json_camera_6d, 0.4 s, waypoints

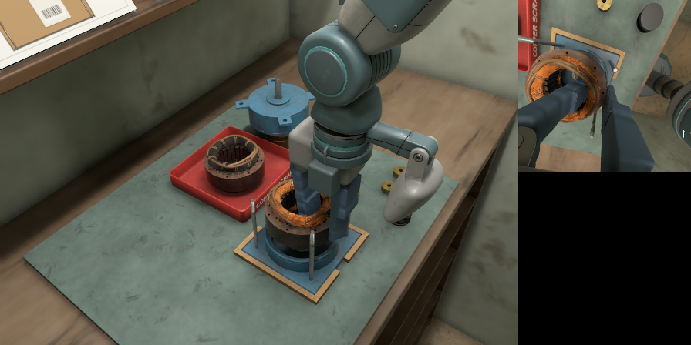R 101 73 594, 5 74 67, 79 38 -49, 25. Camera 545, -6 -74 -66
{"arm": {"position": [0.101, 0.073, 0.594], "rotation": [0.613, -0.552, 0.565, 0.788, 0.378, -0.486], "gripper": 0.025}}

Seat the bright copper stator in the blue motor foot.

{"arm": {"position": [0.101, 0.077, 0.598], "rotation": [0.614, -0.554, 0.562, 0.788, 0.394, -0.473], "gripper": 0.000}}
